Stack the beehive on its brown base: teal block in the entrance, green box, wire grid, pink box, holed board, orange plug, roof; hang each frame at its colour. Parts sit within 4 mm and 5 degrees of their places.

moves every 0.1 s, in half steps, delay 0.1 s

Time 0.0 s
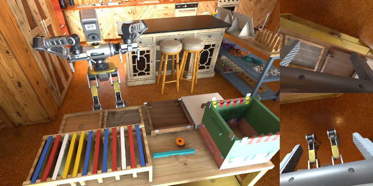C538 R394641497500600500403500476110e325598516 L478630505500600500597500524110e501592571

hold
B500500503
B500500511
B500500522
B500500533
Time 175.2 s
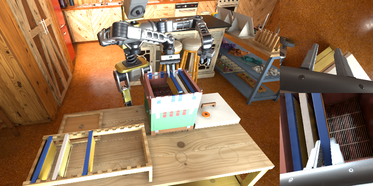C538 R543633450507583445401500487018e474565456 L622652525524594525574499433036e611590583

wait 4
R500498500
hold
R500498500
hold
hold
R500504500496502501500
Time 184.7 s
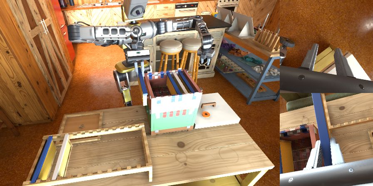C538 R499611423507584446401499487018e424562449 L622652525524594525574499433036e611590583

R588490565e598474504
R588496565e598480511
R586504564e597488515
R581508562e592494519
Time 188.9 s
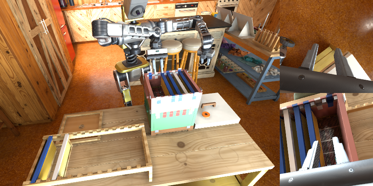C538 R518620439507583445401500487029e443560448 L622652525524594525574499433036e611590583

R411520445e402522494
R411526445e404528500
R412530447e404532506
R413532449e409534513
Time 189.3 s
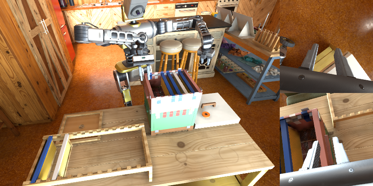C538 R501623428507583445401500487029e427564448 L622652525524594525574499433036e611590583

R413534449e413534519
R415534449
R415534449
R413536449
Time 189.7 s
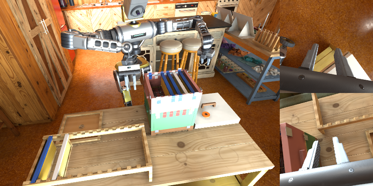C538 R480631415507583445401500487029e403575453 L622652525524594525574499433036e611590583

R413538449
R415538450
R415538450e453530535
R415538449e458522535
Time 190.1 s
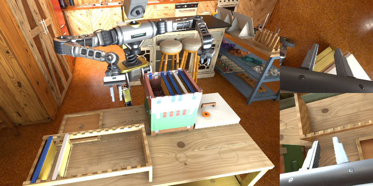C538 R461640404507584446401500487029e390583460 L622652525524594525574499433036e611590583

R415536449
R415536450
R415538450
R415538449
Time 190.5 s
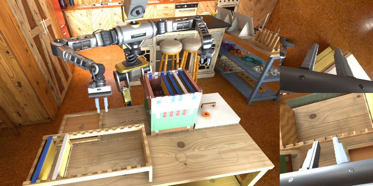C538 R445647393507584445401500487029e384587465 L622652525524594525574499433036e611590583

R415538449
R415538450
R414538451
R415538450
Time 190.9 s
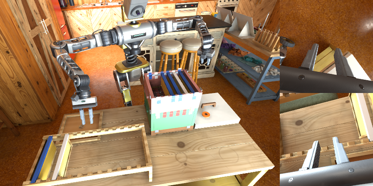C538 R427656382507584445401500487029e382590468 L622652525524594525574499433036e611590583

R417538450
R418538452
R421536455
R437528464
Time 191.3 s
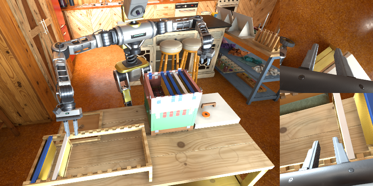C538 R408664371507584446401500487029e384592465 L622652525524594525574499433036e611590583

R459518475
R481508488
R494502496
hold
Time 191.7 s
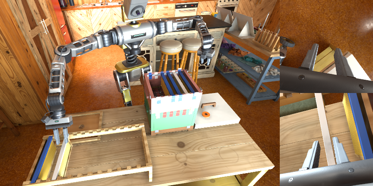C538 R399669365507584445401500487029e388595461 L622652525524594525574499433036e611590583

hold
R501518502
R501536502
R500544500
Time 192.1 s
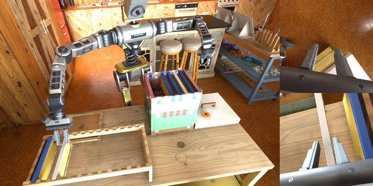C538 R399671365507583445401500487029e388595461 L622652525524594525574499433036e611590583

R500538500
R500522500
hold
hold
